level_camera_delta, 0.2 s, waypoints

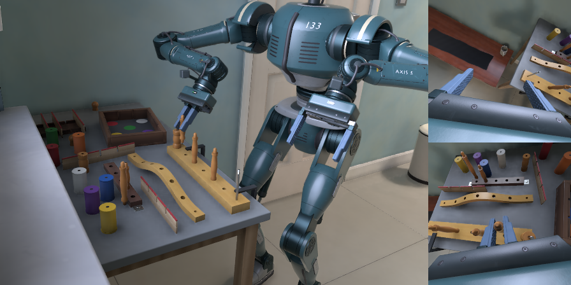R -79 461 1147, -47 74 -49, -72 1 70, 15. L 247 383 856, -44 77 -46, -72 0 69, 110. Base. Camera 586, 2 41 91, 100 -5 0

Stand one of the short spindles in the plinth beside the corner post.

R512528507500501499485 L500500500
